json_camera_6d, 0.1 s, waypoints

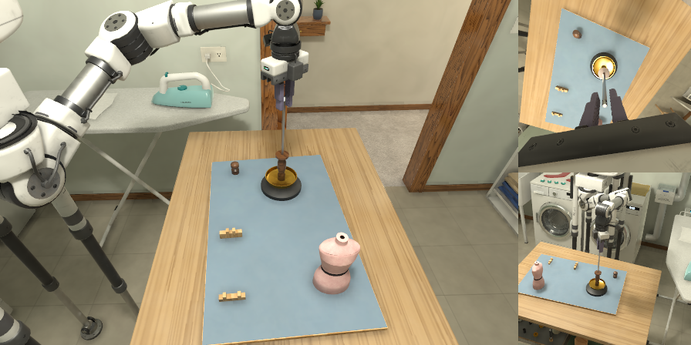R 64 -177 777, 3 75 66, 78 -43 45, 19. Base. Camera 680, -2 -76 -65
{"arm": {"position": [0.064, -0.177, 0.777], "rotation": [-0.625, -0.499, 0.600, 0.780, -0.430, 0.454], "gripper": 0.019}, "base": [0.000, 0.000, 0.000]}

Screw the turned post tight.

{"arm": {"position": [0.064, -0.177, 0.777], "rotation": [-0.791, -0.387, 0.474, 0.611, -0.537, 0.582], "gripper": 0.000}, "base": [-0.001, 0.000, 0.000]}
